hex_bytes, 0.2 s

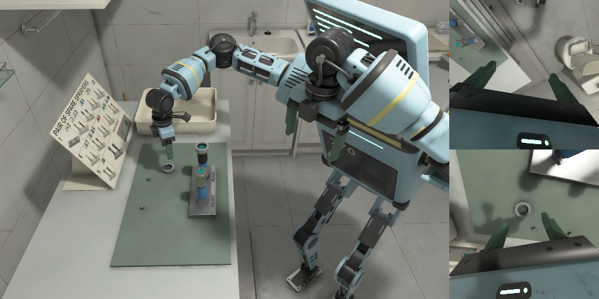R -215 798 955, 0 100 0, 40 0 -92, 70. L 189 462 580, 0 100 0, 66 0 -75, 110. Base. Camera 912, 0 64 77, 100 0 0

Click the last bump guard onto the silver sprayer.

7CF7D99C88008008005E1800800800800800800000800800800
